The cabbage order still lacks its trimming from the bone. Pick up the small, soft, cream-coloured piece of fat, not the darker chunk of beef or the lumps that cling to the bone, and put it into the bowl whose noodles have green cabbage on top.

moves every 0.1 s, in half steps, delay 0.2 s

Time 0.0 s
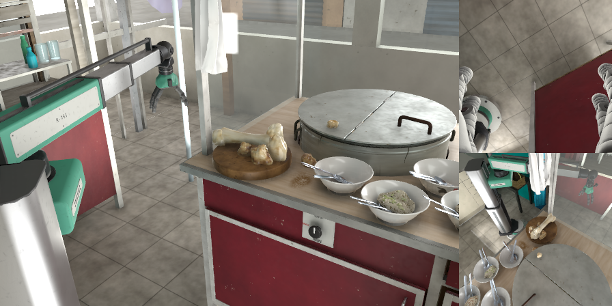C526 R427658694497599511590498543126t518426647i518574647m482574647r482426647e422597663

hold
R500494500
R500482500e500482500
R500466500e500468500
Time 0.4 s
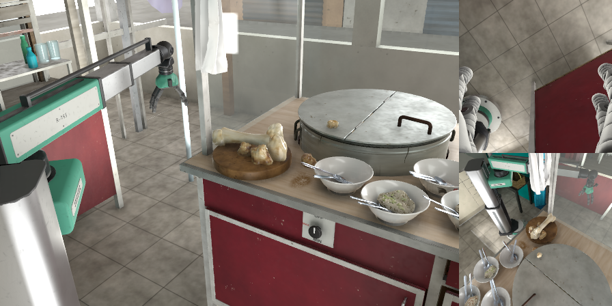C526 R427658694497599511590498543126t518426647i518574647m482574647r482426647e422597663

R500452500e500458497
R500444500e500456497
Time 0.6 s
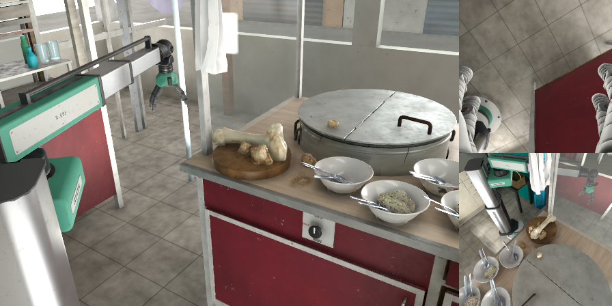C526 R427655694497599511590498543126t518426647i518574647m482574647r482426647e422595663

R500444500e500456497
R500446500e500458500
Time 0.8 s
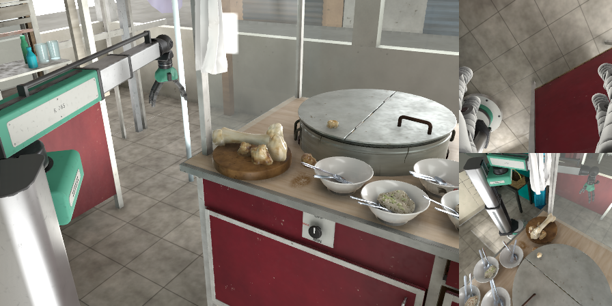C526 R427650694497599511590498543126t518426647i518574647m482574647r482426647e422590663

R500454500e500458503
R500470500e500468503
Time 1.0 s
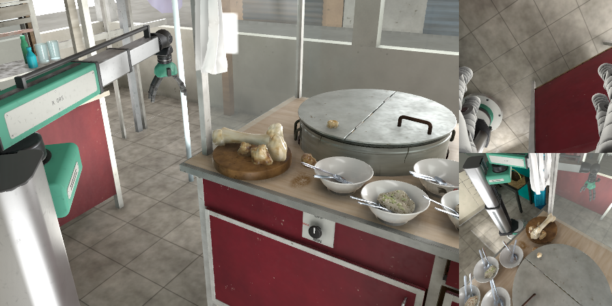C526 R427645694496599511590498543126t518426647i518574647m482574647r482426647e422585663

hold
hold
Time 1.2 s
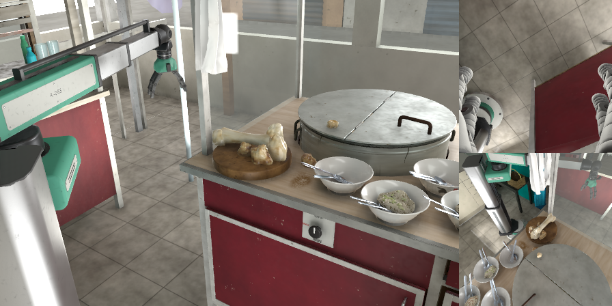C526 R427640694497599511590498543126t518426647i518574647m482574647r482426647e422580663

hold
hold
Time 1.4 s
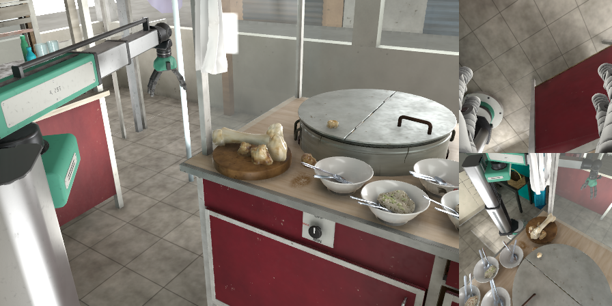C526 R427640694497599511590498543126t518426647i518574647m482574647r482426647e422578663

R497498482503488498500t500504500i500496500m500496500r500504500
R497498461504476495500t500512500i500488500m500488500r500512500
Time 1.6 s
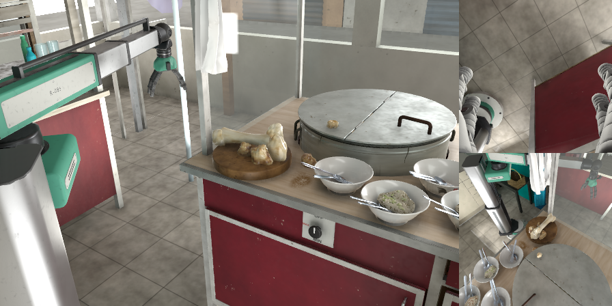C526 R427640694497599511590498543126t518426647i518574647m482574647r482426647e422579663

R496498439506464491500
R496500425506454488500t500510499i500489499m500489499r500511499
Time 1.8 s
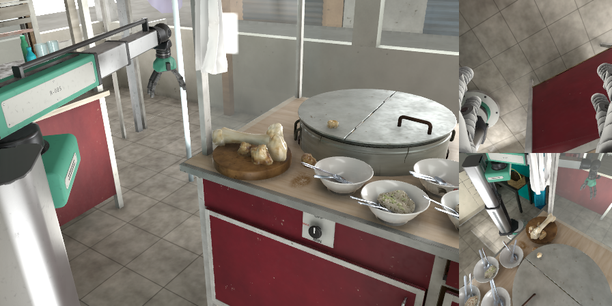C526 R426640691497599512587497549126t518429647i518571647m482571647r482429647e421579661

R495498410507446485500t500506500i500490500m500490500r500510500
R497496402507442483500t500505500i500489500m500489500r500511500
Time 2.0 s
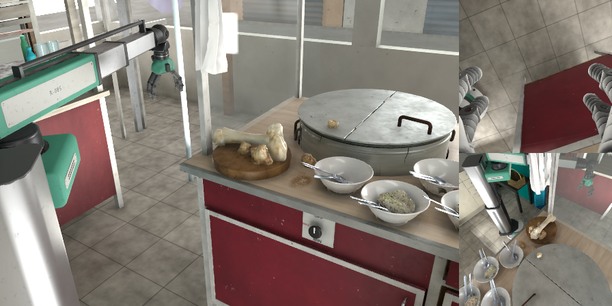C526 R426639684499599514579492561109t518437647i518562647m482562647r482438647e420578654

R496496397506442484500t500505500i500488500m500488500r500512500
R497498395506442484500t500506500i500489500m500489500r500511500
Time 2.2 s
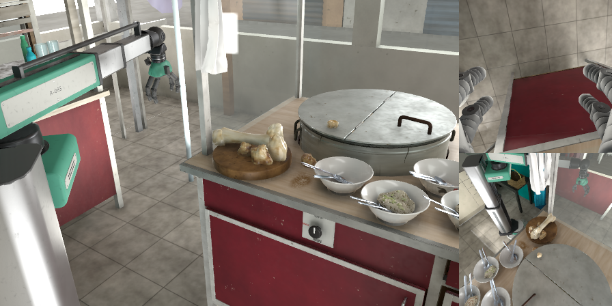C526 R425639674502599517563486577099t518441647i518556647m482556647r482444647e418579643

R500498392505442482500t500508500i500489500m500489500r500511500
R501496387502444482500t500508500i500495500m500495500r500505500
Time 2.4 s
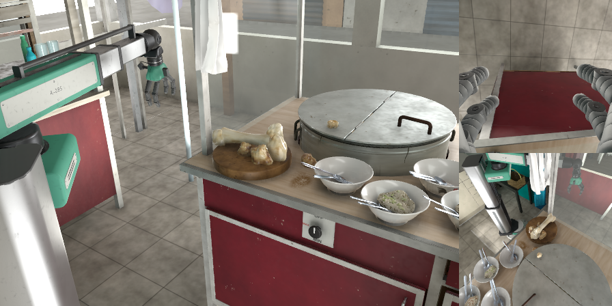C526 R425639662504598520543481588089t518445647i518549647m482549647r482451647e416578629

R505496386499446481500t500509500i500495500m500495500r500505500
R509498388499448481500t500509500i500496500m500496500r500503500
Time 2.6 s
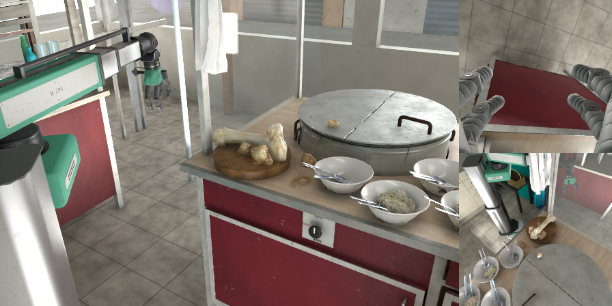C526 R425638650506597523521477595078t518449647i518543647m482543647r482457647e414579616

R515498389498452484500t500501500i500494500m500494500r500506500
R523500391497456485500t500514498i500475495m500475495r500525495
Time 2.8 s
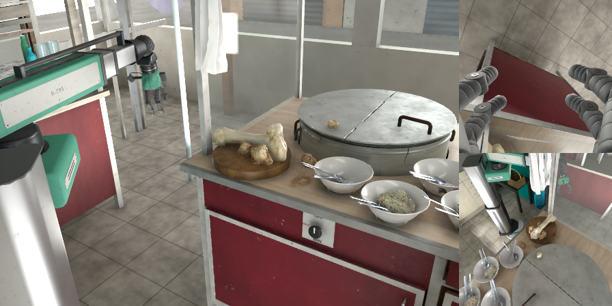C526 R426638637508597524500476597071t518455647i518542647m482542647r482458647e412578602

R533500394497462485500t500503500i500496500m500496500r500504500
R543498398497466485500i500505500m500505500r500495500
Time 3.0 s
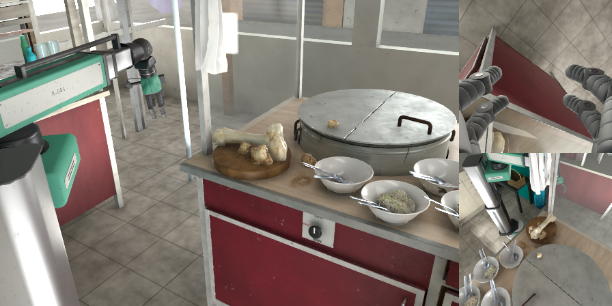C526 R428638625510596525481477595065t518457647i518538647m482538647r482462647e412578589

R554498403495470486500i500513502m500513502
R565500408494476487500
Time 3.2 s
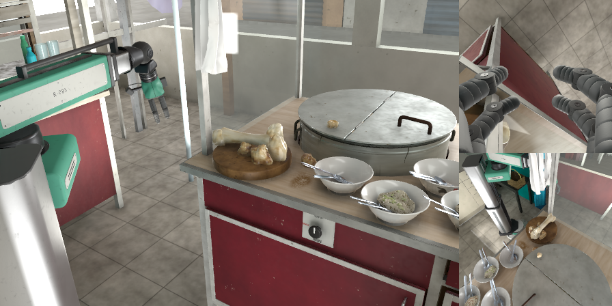C526 R432638613512596526466479592049t518463646i518528645m482528645r482472645e414579577

R573500416492482489500
R578500420492486489500
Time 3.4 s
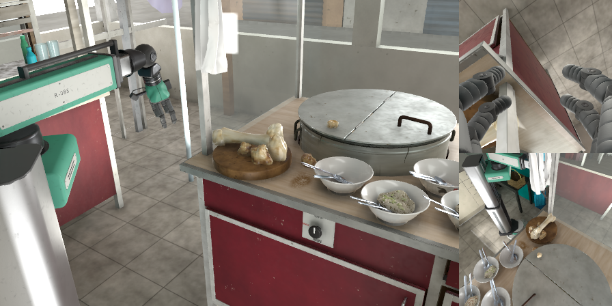C526 R439637602513596526455483588060t518461647i518537647m482537647r482463646e417579567

R582500425493490490500
R583500427493494493500
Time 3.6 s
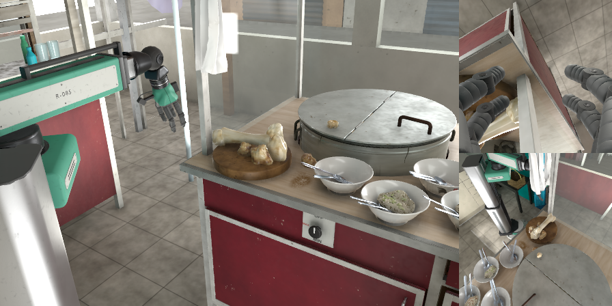C526 R447637593516596524449487585062t518461647i518539647m482539647r482461646e422579559

R582500425494498495500
R581500423494502495500
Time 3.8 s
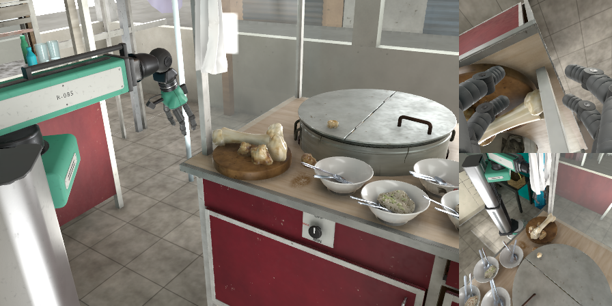C526 R457637584518596523446490583062t518461647i518539647m482539647r482461646e428579552

R578500420495504493500
R578498420497506495500
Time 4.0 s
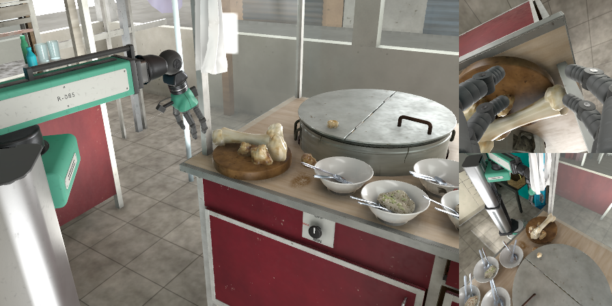C526 R466638576519596521445493583062t518461647i518539647m482539647r482461646e435579547

R578498420497508495500
R581500423497510495500
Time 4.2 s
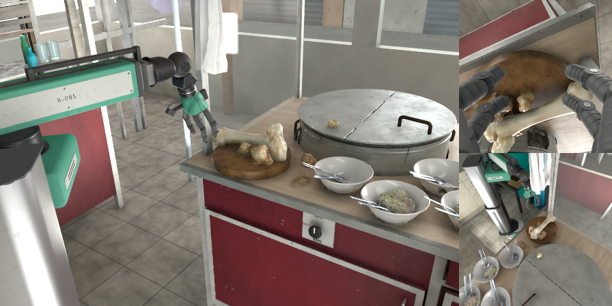C526 R475637567521596519446495584062t518461647i518539647m482539647r482461646e441579540

R584500428498512494500
R589496435498512494500
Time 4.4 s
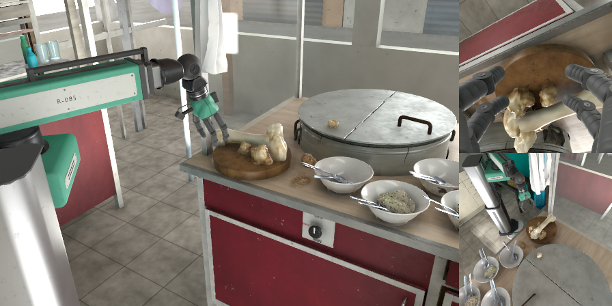C526 R484637558523596518449497586062t518461647i518539647m482539647r482461646e447578534

R597494446499512491500
R603494462500512490500
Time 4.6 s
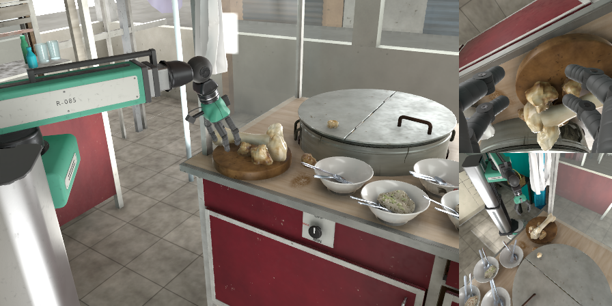C526 R493637550526595516453498588062t518461647i518539647m482539647r482461646e454579528

R607496478503510490500
R609494492503508490500
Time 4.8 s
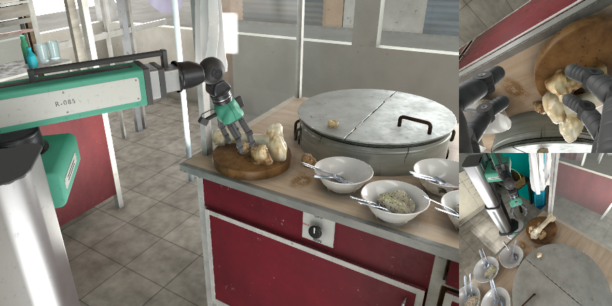C526 R504636544530594515457499590062t518461647i518539647m482539647r482461646e462578524

R609492506503506490500
R609492519503504490500
